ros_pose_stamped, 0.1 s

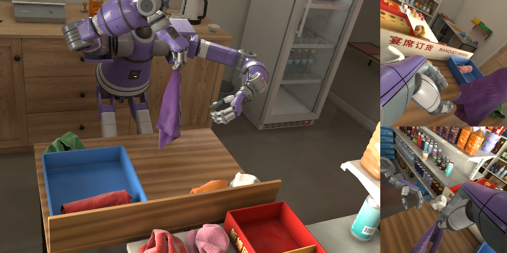R 533 -5 403, -15 21 -97, 83 56 0, 0, tips 13 42 125, 20 50 126, 4 50 126, -12 47 122. L 556 157 213, -29 -85 -44, -96 26 14, 30, tips 15 -24 124, 21 -69 125, 4 -69 125, -12 -70 122. Base. Camera 1686 -533 927, -75 40 -52, 38 91 16
right_pose: {position: {x: 0.5328, y: -0.0049, z: 0.4031}, orientation: {x: -0.464, y: -0.877, z: -0.059, w: 0.114}}
right_gripper: {position: 0.0000}
right_thumb: {thumb_x: 0.0132, thumb_y: 0.0422, thumb_z: 0.1247}
right_index: {index_x: 0.0202, index_y: 0.0504, index_z: 0.1256}
right_middle: {middle_x: 0.0045, middle_y: 0.0504, middle_z: 0.1256}
right_ring: {ring_x: -0.0125, ring_y: 0.0469, ring_z: 0.1217}
left_pose: {position: {x: 0.5560, y: 0.1574, z: 0.2131}, orientation: {x: 0.544, y: -0.652, z: 0.273, w: 0.453}}
left_gripper: {position: 0.0297}
left_thumb: {thumb_x: 0.0152, thumb_y: -0.0245, thumb_z: 0.1245}
left_index: {index_x: 0.0210, index_y: -0.0694, index_z: 0.1254}
left_middle: {middle_x: 0.0041, middle_y: -0.0690, middle_z: 0.1251}
left_ring: {ring_x: -0.0124, ring_y: -0.0698, ring_z: 0.1217}
base: {forward: 0.0000, left: 0.0000, turn_left: 0.000}

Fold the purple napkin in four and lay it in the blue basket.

right_pose: {position: {x: 0.5295, y: -0.0061, z: 0.4031}, orientation: {x: -0.405, y: -0.905, z: -0.055, w: 0.121}}
right_thumb: {thumb_x: 0.0167, thumb_y: 0.0618, thumb_z: 0.1171}
right_index: {index_x: 0.0195, index_y: 0.0382, index_z: 0.1209}
right_middle: {middle_x: 0.0048, middle_y: 0.0455, middle_z: 0.1234}
right_ring: {ring_x: -0.0125, ring_y: 0.0474, ring_z: 0.1217}
left_pose: {position: {x: 0.5570, y: 0.1487, z: 0.2086}, orientation: {x: 0.526, y: -0.654, z: 0.258, w: 0.479}}
left_gripper: {position: 0.0299}
left_thumb: {thumb_x: 0.0152, thumb_y: -0.0246, thumb_z: 0.1245}
left_index: {index_x: 0.0210, index_y: -0.0695, index_z: 0.1254}
left_middle: {middle_x: 0.0040, middle_y: -0.0690, middle_z: 0.1251}
base: {forward: 0.0000, left: 0.0001, turn_left: 0.000}
